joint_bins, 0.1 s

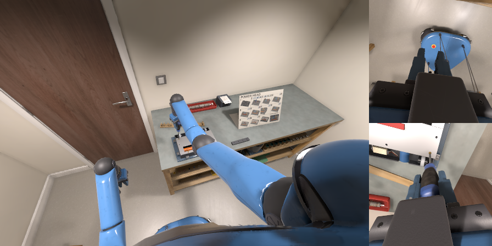R joints -7 46 51 0 -97 163, 683 -141 1060, 0 1 -100, -41 91 0, 30. L joints 3 -2 114 0 -112 -3, 415 235 1005, 0 0 -100, 0 -100 0, 22. Torso joints 843. Base. Head -16 49. Camera 106 -22 1766, 63 -18 -76, -28 -96 0

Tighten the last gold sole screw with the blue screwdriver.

128 129 127 128 128 86 0 128 128 128 128 128 128 59 128 128 128 128 128 128
